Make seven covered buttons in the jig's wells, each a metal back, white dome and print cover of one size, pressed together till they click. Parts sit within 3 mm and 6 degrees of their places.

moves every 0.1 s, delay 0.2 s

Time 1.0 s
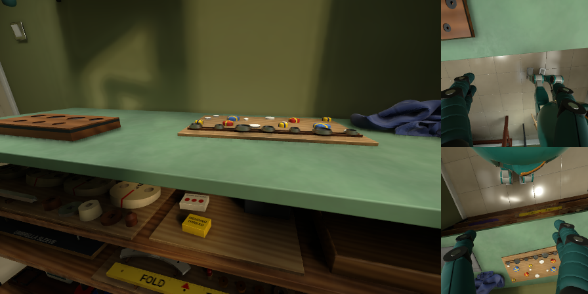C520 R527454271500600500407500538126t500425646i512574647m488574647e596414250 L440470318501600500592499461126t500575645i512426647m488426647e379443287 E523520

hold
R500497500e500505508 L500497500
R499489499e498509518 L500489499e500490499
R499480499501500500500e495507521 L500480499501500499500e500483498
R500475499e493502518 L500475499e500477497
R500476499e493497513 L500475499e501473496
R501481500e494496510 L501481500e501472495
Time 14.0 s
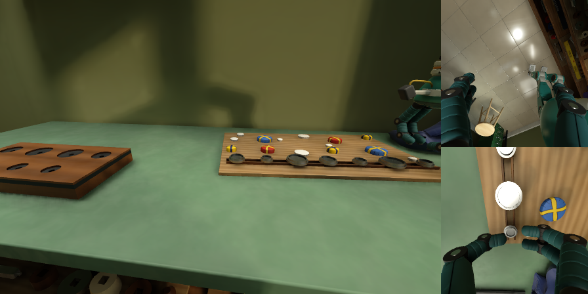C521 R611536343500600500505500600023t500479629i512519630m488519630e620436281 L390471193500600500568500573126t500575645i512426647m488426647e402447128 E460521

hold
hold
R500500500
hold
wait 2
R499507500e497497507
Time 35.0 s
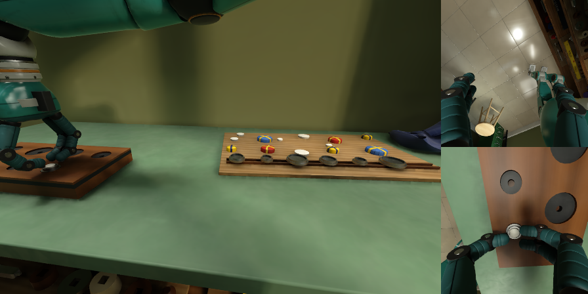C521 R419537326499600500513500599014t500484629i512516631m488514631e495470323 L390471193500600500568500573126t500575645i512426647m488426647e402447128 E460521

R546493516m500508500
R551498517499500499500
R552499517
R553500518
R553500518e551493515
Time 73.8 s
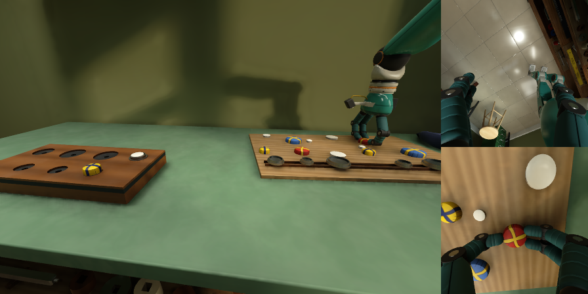C521 R608547381500600500514500599030t500475629i512521631m488522630e600449318 L387470194500600500569500572126t500575645i512426647m488426647e398447128 E460521

Rt500508497i500495498m500494498
R500497500t500510496i500493497m500492497
R500492500
R496486499t500510496i500492497m500491497
R487480497
R475480493
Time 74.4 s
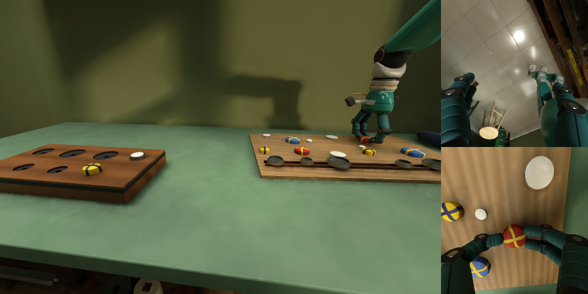C521 R608544381500600500514500599030t500475629i512521631m488523630e600447317 L387470194500600500569500572126t500575645i512426647m488426647e398447128 E460521

R462485489t500511495i500491496m500490496
R453491487
R449497486
R447500485t500512495
R447500485500501500500m500489496
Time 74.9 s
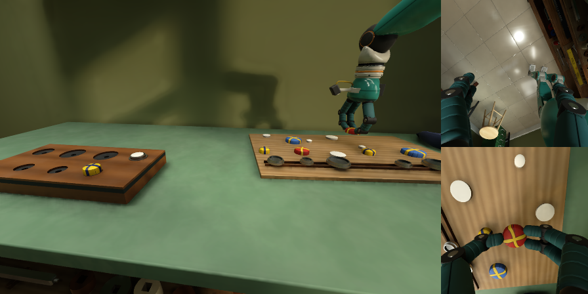C521 R587537375500600500514500599030t500475629i512521631m488522630e603441312 L387470194500600500569500572126t500575645i512426647m488426647e398447128 E460521

R447500485i500490496
R447501486t500512494
R447501486m500489495
R448500486t500513493i500490495
R448500485
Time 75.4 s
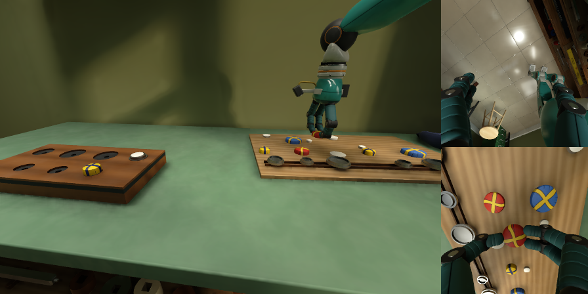C521 R558537367500600500515500599029t500475630i512521631m488522631e600443316 L387470194500600500569500572126t500575645i512426647m488426647e398447128 E460521

R447501485
R447501485
R447500485e476513521
R447499485
R447496486
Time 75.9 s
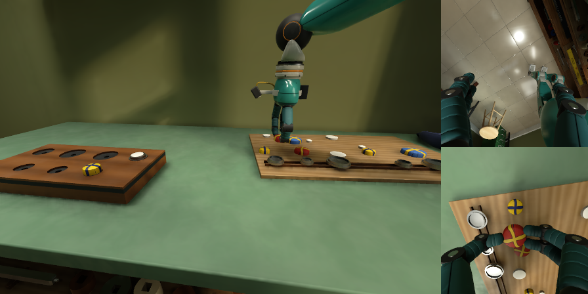C521 R530537359500600500515500599029t500475630i512521631m488522631e591451326 L387470194500600500569500572126t500575645i512426647m488426647e398447128 E460521

R448495485
R448493486
R448492485
R448491485
R448492485
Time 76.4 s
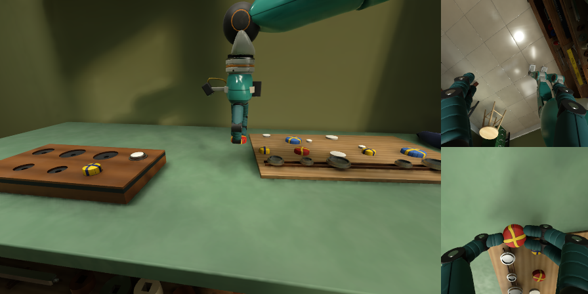C521 R501534351500600500515500599029t500475630i512521631m488522631e572458337 L387470194500600500569500572126t500575645i512426647m488426647e398447128 E460521

R448494485e455506510
R448497485500500501500
R448500485
R453503486
R461503489
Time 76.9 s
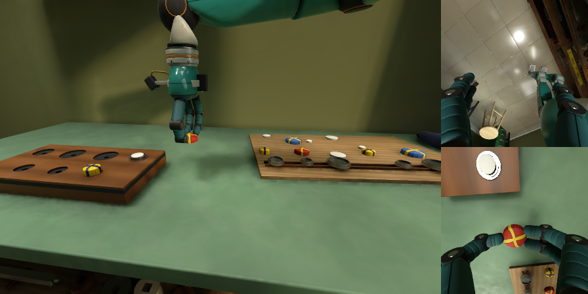C521 R473532343500600500515500599029t500475630i512521631m488522631e547463342 L387471194500600500569500572126t500575645i512426647m488426647e398447128 E460521

R471503492
R481503495
R489502497
hold
hold
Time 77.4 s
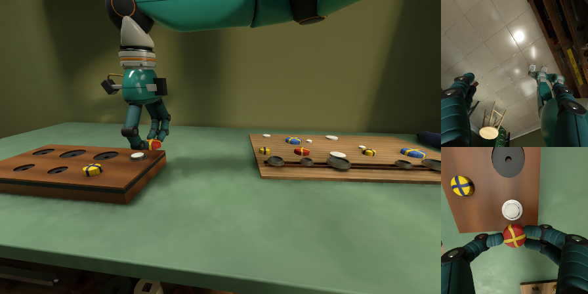C521 R459533339500600500515500599029t500475630i512521631m488522631e533466341 L387471194500600500569500572126t500575645i512426647m488426647e398447128 E460521

hold
hold
hold
R493502501
R486504502
R483506502
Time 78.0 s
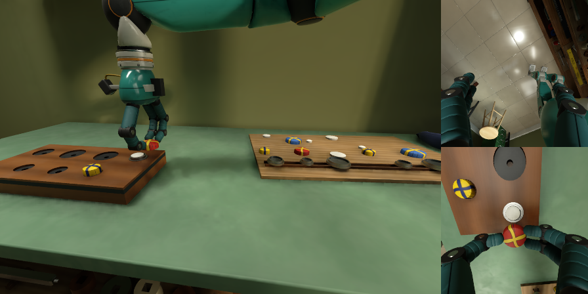C521 R458533339500600500515500599029t500475630i512521631m488522631e532467341 L387471194500600500569500572126t500575645i512426647m488426647e398447128 E460521

R485507502
R490507501
R496507501e494500499
R499507501
R500507500
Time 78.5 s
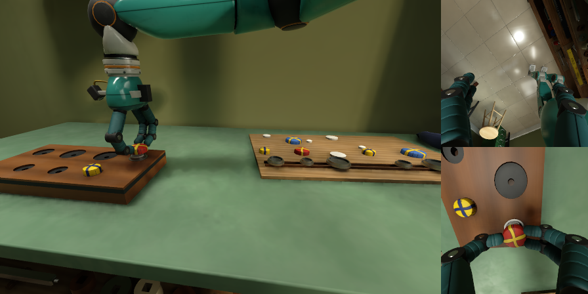C521 R451537340500600500515500599029t500475630i512521631m488522631e526469339 L387471194500600500569500572126t500575645i512426647m488426647e398447128 E460521

R500508500
R500508500
R500509500m500488494
R500511500
R500511500
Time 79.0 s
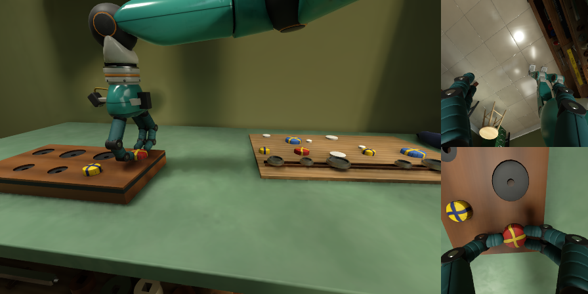C521 R451539340499600500515500599030t500475629i512521631m488522630e525470339 L387470194500600500569500572126t500575645i512426647m488426647e398447128 E460521

R500510500t500510497i500492498m500491497
R500504500t500504499i500497499m500497499
R500499500t500499501i500501501m500500501
R500499500t500498500i500502500m500502500
R500499500t500496500i500504500m500504500
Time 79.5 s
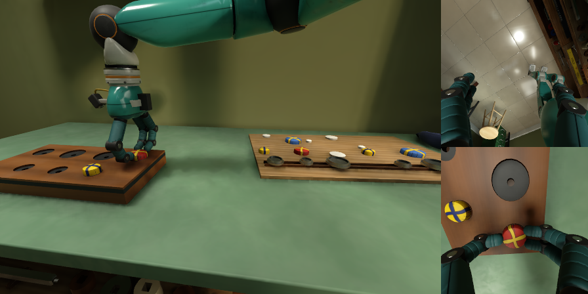C521 R451540340500600500515500599030t500475629i512521630m488522630e525470340 L387471194500600500569500572126t500575645i512426647m488426647e398447128 E460521

hold
Rt500499500i500504500
R500499500
R501494500
R503488500t500500501m500500501
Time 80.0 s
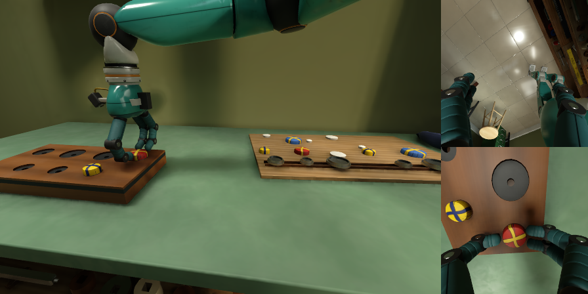C521 R451539340500600500515500599037t500472629i512526630m488526630e525470339 L387470194500600500569500572126t500575645i512426647m488426647e398447128 E460521

R513484501t500500501
R526483502t500497500i500504500m500504500
R540487504t500497500
R550493504i500503500m500503500
R555498504e552488501
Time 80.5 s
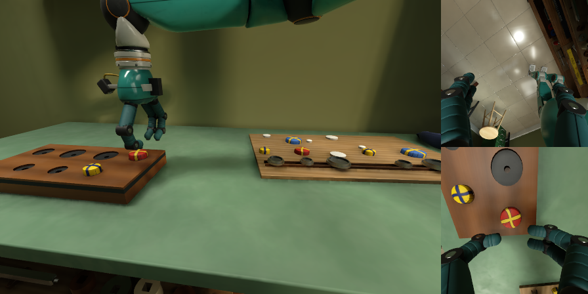C521 R462532341499600500515500599042t500470629i512529631m488529630e537465341 L387470194500600500569500572126t500575645i512426647m488426647e398447128 E460521

R557501503
R557504503
R556506503
R556508503500500499500
R556509502
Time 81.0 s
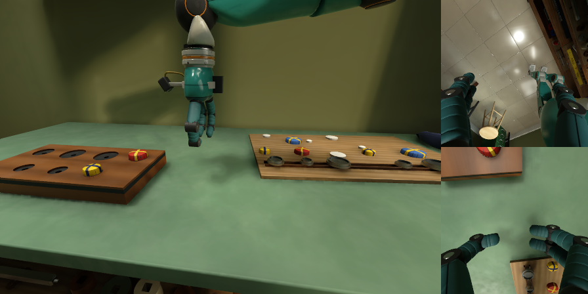C521 R492533343499600500515500599044t500469629i512530631m488530631e566459339 L387471194500600500569500572126t500575645i512426647m488426647e398447128 E460521

R556509502
R556508502
R556506501
R557503500
R557501500
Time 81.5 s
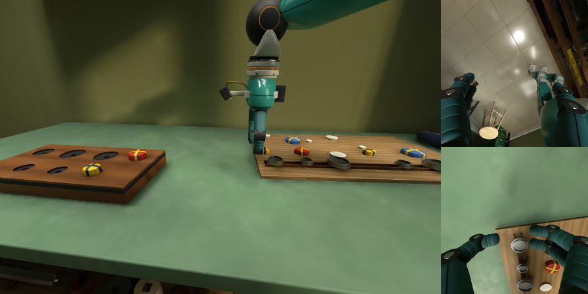C521 R523537343500600500515500599044t500469629i512530631m488530631e590451326 L387471194500600500569500572126t500575645i512426647m488426647e398447128 E460521

R557500499
R557500499e523478465
R557500499e521481465
R556500498
R557499498
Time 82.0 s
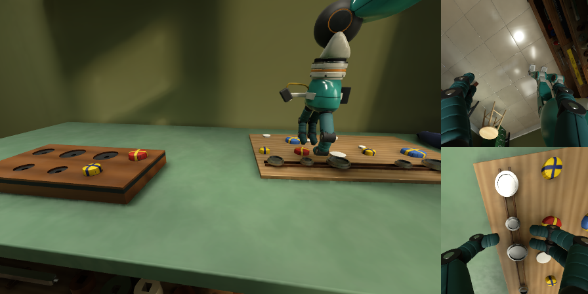C521 R553537343500600500515500599044t500469629i512530631m488530631e605438307 L387471194500600500569500572126t500575645i512426647m488426647e398447128 E460521

R557500497499499499500
R556500497
R557500497
R557500496e507495476
R556500495e508499479
